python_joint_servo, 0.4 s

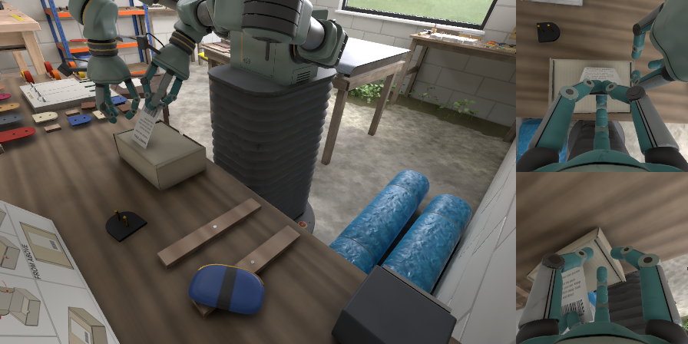R joints 113 14 -115 81 -92 89 1, 552 -56 921, 3 0 -100, -84 -55 -3, 30, tips 0 -23 147, 20 12 147, -20 11 147. L joints 109 19 -97 125 -147 107 17, 493 29 963, 60 -2 -80, 44 -82 36, 0, tips 0 6 146, 6 -3 146, -7 -5 146. Torso joints 262. Base. Camera 768 664 1242, -59 -55 -59, -71 70 6
right.servo_j([1.970, 0.239, -2.005, 1.422, -1.611, 1.554, 0.014])
right.gripper.move(0.030)
right.move_thumb(0.000, -0.023, 0.147)
right.move_index(0.020, 0.012, 0.147)
right.move_middle(-0.020, 0.011, 0.147)
left.servo_j([1.896, 0.338, -1.694, 2.175, -2.557, 1.868, 0.301])
left.gripper.move(0.000)
left.move_thumb(0.000, 0.006, 0.146)
left.move_index(0.006, -0.003, 0.146)
left.move_middle(-0.007, -0.005, 0.146)
torso.move(0.262)
base.move(0.000, 0.000, 0.000)

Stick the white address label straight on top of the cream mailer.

right.servo_j([1.963, 0.190, -1.994, 1.393, -1.607, 1.558, 0.035])
right.move_middle(-0.020, 0.012, 0.147)
left.servo_j([1.821, 0.299, -1.775, 2.274, -2.694, 1.899, 0.436])
left.move_thumb(0.000, -0.003, 0.141)
left.move_index(-0.004, 0.003, 0.140)
left.move_middle(0.002, 0.001, 0.140)
